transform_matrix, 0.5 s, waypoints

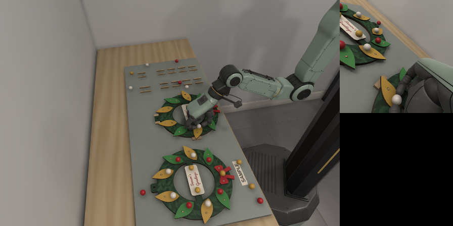R 504 272 888, 2 1 -100, 81 58 2, 13, tips 22 33 129, 24 76 130, 8 55 76, -14 51 67. Base. Camera 410 901 1636, 23 -65 -72, -95 -30 -3
matrix: -0.582 0.813 0.020 0.504 0.813 0.582 0.013 0.272 -0.001 0.024 -1.000 0.888; gripper: 0.013; thumb: 0.022 0.033 0.129; index: 0.024 0.076 0.130; middle: 0.008 0.055 0.076; ring: -0.014 0.051 0.067
base: 0.000 0.000 0.000

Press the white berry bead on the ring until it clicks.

matrix: -0.582 0.813 0.021 0.504 0.813 0.582 0.013 0.272 -0.001 0.024 -1.000 0.898; thumb: 0.022 0.034 0.128; index: 0.023 0.078 0.130; middle: 0.008 0.053 0.088; ring: -0.014 0.049 0.078
